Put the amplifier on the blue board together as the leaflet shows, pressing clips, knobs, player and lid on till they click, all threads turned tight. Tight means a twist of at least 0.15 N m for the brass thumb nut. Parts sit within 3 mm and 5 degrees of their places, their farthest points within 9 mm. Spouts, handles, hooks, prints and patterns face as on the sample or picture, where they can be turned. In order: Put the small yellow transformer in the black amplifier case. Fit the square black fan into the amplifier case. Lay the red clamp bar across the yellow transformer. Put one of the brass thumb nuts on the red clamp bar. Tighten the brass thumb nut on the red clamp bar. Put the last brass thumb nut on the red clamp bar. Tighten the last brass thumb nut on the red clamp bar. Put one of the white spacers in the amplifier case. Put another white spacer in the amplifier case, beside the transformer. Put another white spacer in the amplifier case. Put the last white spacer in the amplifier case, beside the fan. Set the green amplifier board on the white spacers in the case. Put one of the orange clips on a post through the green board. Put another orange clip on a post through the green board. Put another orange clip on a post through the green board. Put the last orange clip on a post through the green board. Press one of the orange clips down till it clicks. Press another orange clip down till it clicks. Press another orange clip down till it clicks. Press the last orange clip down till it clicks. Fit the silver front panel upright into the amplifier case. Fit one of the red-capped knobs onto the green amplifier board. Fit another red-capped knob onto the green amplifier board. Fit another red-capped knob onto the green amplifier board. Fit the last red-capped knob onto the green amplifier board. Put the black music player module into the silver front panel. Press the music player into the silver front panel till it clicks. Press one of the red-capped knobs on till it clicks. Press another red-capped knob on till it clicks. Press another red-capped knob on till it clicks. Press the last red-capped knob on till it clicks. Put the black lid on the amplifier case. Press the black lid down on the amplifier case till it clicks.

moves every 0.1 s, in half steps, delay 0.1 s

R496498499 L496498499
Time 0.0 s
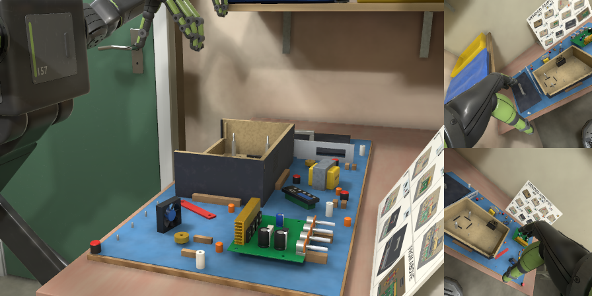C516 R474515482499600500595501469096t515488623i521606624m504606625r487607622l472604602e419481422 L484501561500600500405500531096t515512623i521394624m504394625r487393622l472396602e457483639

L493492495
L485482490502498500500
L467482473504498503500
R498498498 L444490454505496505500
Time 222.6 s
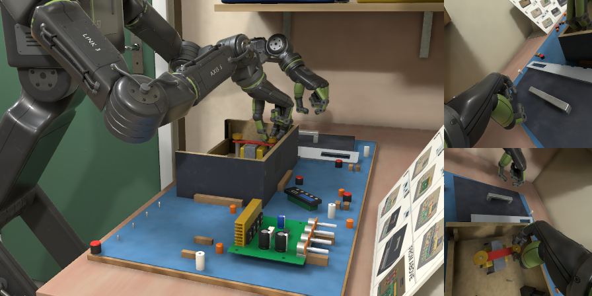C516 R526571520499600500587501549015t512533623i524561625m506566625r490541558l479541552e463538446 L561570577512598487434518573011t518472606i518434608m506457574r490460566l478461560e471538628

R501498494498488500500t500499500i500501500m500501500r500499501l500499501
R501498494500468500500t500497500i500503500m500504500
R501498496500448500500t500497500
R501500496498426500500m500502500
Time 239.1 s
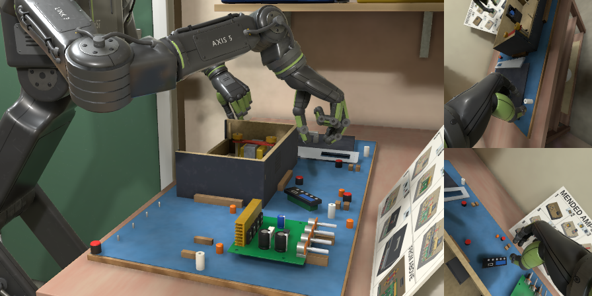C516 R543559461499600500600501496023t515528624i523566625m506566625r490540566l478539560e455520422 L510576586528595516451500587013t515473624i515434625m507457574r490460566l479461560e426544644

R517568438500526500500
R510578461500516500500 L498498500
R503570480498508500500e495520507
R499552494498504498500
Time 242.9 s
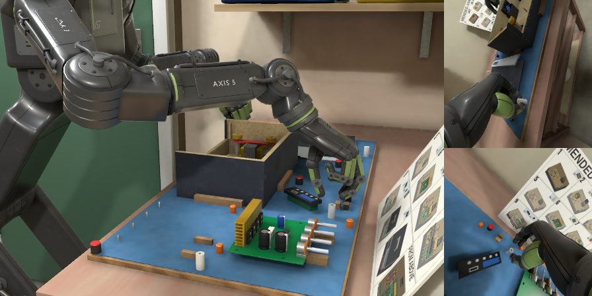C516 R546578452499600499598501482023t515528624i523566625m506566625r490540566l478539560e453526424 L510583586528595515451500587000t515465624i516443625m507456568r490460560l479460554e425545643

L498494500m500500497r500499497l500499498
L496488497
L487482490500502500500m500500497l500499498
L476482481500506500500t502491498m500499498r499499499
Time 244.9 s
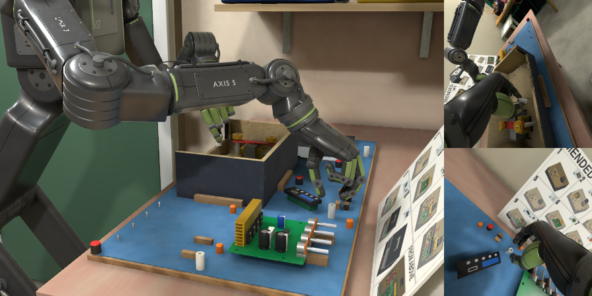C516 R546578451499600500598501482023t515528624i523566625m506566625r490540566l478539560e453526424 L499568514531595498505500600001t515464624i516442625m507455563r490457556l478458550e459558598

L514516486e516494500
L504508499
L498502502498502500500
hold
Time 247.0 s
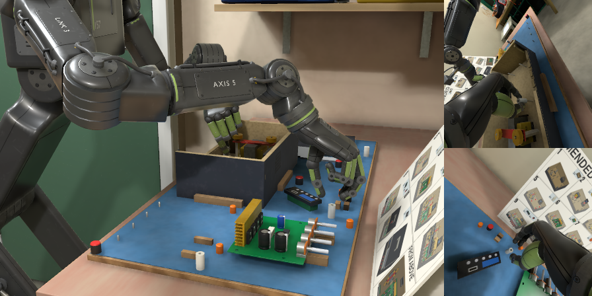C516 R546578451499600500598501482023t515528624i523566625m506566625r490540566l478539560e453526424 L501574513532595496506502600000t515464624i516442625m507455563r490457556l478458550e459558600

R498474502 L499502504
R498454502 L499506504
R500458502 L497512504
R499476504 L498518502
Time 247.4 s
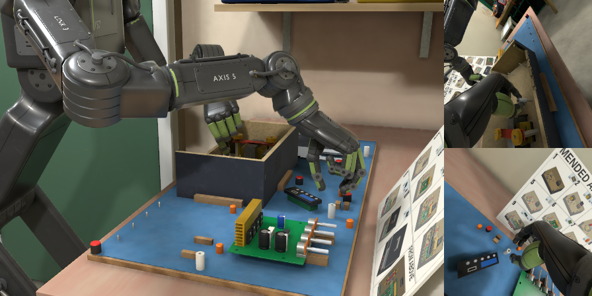C516 R546572451500600500598500482023t515528624i523566625m506566625r490540566l478539560e454524423 L501575513532595496506502600000t515464624i516441625m507455563r490457556l478458550e459558600

L500524502
R498494502 L499524504
L499516504
L500510502t500495498i501507498
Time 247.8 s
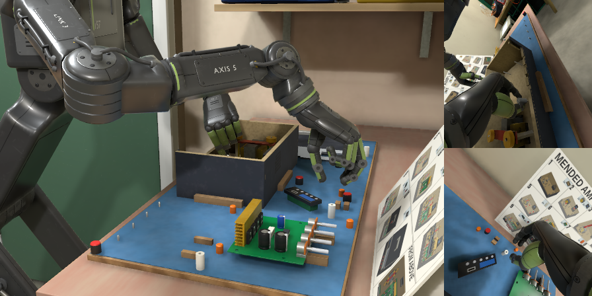C516 R546571451499600500598501481023t515528624i523566625m506566625r490540566l478539560e454523423 L501580513532595496506502600000t515463624i516441625m507455563r490457556l478458550e457559601

Lt500498500i500503500
L498500502t500501500i500499500
Lt500503500i500497499
Lt500503500
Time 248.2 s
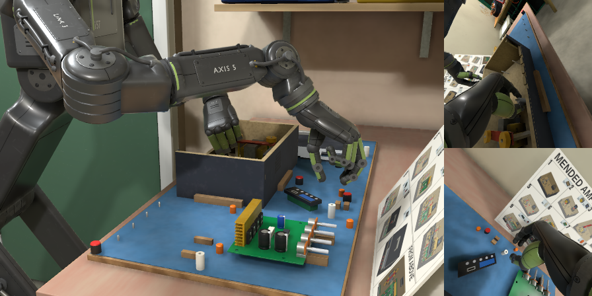C516 R546571451499600500598501482023t515528624i523566625m506566625r490540566l478539560e454523423 L501581513532595496506502600002t515465624i516440626m507455563r490457556l478458550e457559601

hold
L500494502t500506500i499495500m500500502r500501502l500501501
L500482502t500506500m500503504r500504504l501503503
L504466503498498500500t500505500m500501507r500501505l500502504
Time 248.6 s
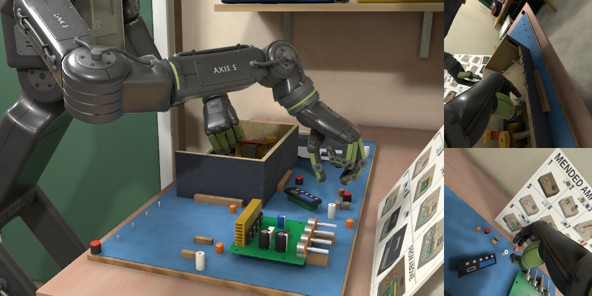C516 R546571451499600500598501482023t515528624i523566625m506566625r490540566l478539560e454523423 L501580513532595496506502600009t515470624i515435625m507456564r490458557l478459551e457559601

L509454505496496499500m500500504r500501503l500500505
L519450509494492501500m499500503r500499504l501500505
L534448519488482500500m499500502r500499504l501501504
L545448527484474500500m500500502r500499503l501501503
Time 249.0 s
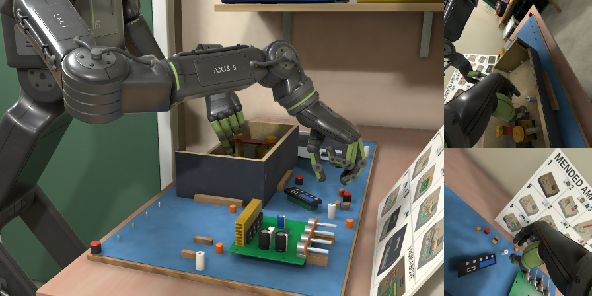C516 R546571451499600500598501482023t515528624i523566625m506566625r490540566l478539560e454523423 L505571514532595494501506600013t515473624i515433625m506457569r490459562l478460557e460558601

L548456533482468497500m500500502r500500502e487504508
L549464537482466495500m500500502e481508507
L549472539484466496500m500500502r500501501
L549472541486464496500m500500502
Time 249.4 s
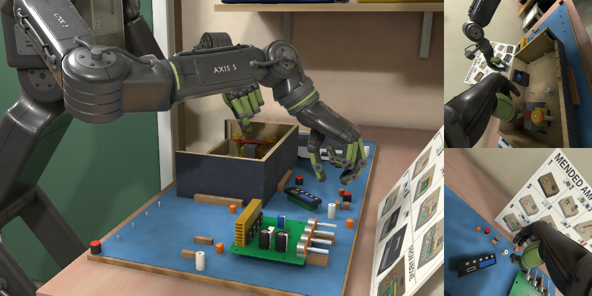C516 R546571451499600500598501482023t515528624i523566625m506566625r490540566l478539560e454523423 L515562521535593489478519596013t515473624i515433625m506458572r490459565l479461560e457559603

L551476542488462496500m500499502r500501501
L553482542490462499500
L552492546494462501500
L554502546495462503500
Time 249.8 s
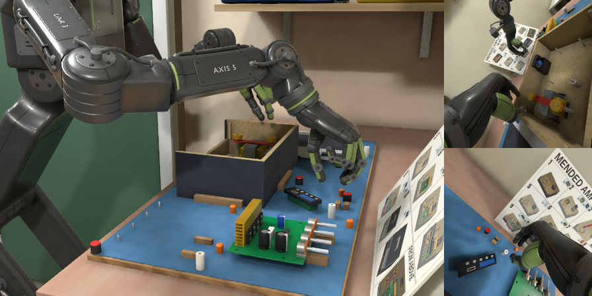C516 R546571451499600500598501482023t515528624i523566625m506566625r490540566l478539560e454523423 L527558530539592492453527584013t515473624i515433625m507457574r490460566l479461560e455560602

L556512546497462508500
L558522547499462510500
L560528547498464512500e523490497
L558532547498466516500e530484504
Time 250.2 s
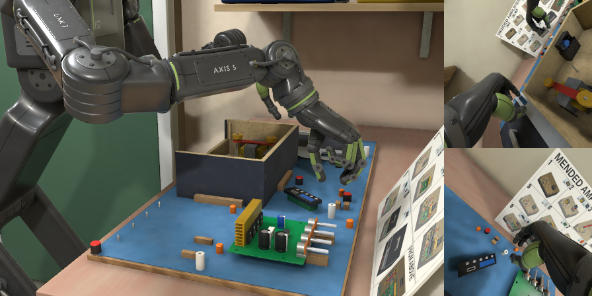C516 R546571451499600500598501482023t515528624i523566625m506566625r490540566l478539560e454523423 L539562540534594500430525567013t515473624i515433625m507457574r490460566l479461560e458559600

L558528545496466516500e527486494
L555524540492466515500e529486494
L550516533486468514500e532484501
L545508527484470512500e527486496
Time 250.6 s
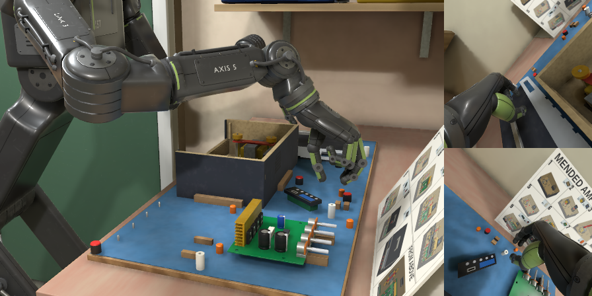C516 R546571451499600500598501482023t515528624i523566625m506566625r490540566l478539560e454523423 L551568549521598502413518546013t515473624i515433625m507457574r490460566l479461560e464556600

L532504517485476506500
L521506511488484502500e507496497
L509504505492492501500e503498505
L502500502e501498504
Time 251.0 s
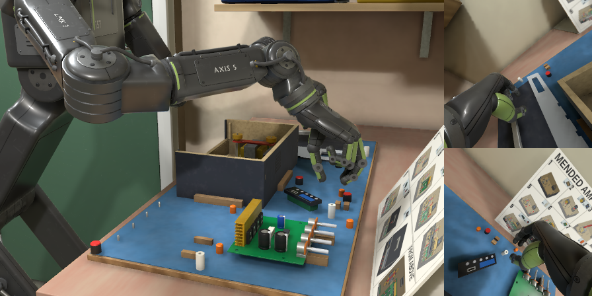C516 R546571451499600500598501482023t515528624i523566625m506566625r490540566l478539560e454523423 L558570552517598495406517530013t515473624i515433625m507457574r490460566l479461560e466555599

hold
hold
L498498502
B503504493
B507509484
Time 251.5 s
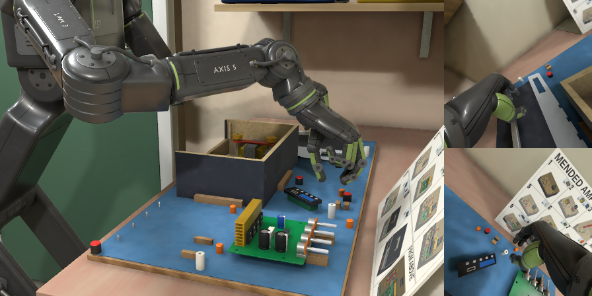C516 R546571451499600500598501481023t515528624i523566625m506566625r490540566l478539560e453523423 L558570552517598494406518529013t515473624i515433625m507457574r490460566l479461560e467555600

B508511482
R503498507 L503500505500498500500
hold
L492494497
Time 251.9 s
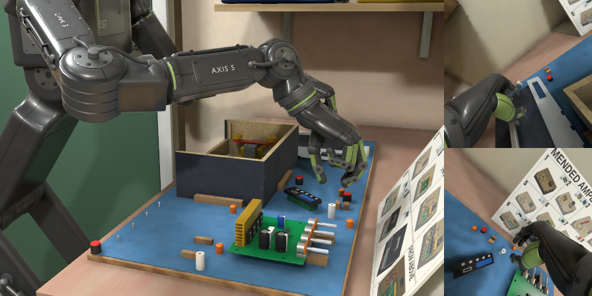C516 R547571450499600499598501478023t515528624i523566625m506566625r490540566l478539560e452523424 L563570550516598494407518532013t515473624i515433625m507457574r490460566l479461560e471555600

hold
hold
hold
hold
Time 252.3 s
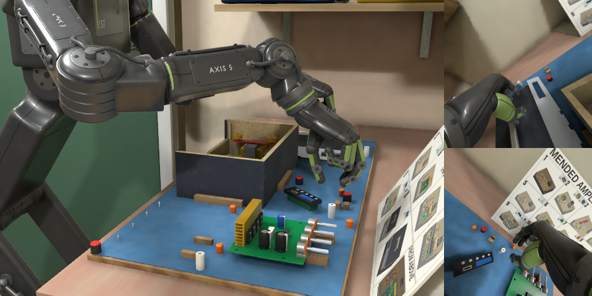C516 R546571449499600500598501478023t515528624i523566625m506566625r490540566l478539560e452523424 L561570549517598494407518532013t515473624i515433625m507457574r490460566l479461560e471555600

hold
hold
hold
R498486502
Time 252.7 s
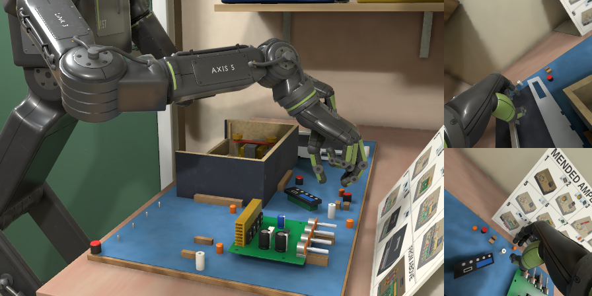C516 R546571449499600500598501478023t515528624i523566625m506566625r490540566l478539560e452523424 L561570549517598494407518532013t515473624i515433625m507457574r490460566l479461560e471555600

R499478504
R499488506500498500500
R499506508
R499526510500496500500
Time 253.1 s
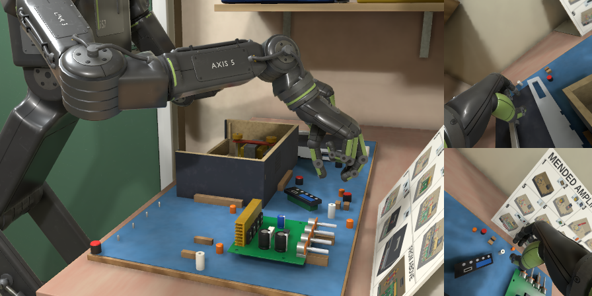C516 R546569450499600500598501479023t515528624i523566625m506566625r490540566l478539560e453523424 L561570549517598494407518532013t515473624i515433625m507457574r490460566l479461560e471555600

R500538512500494500500
R499540510
R497532504
R498516502
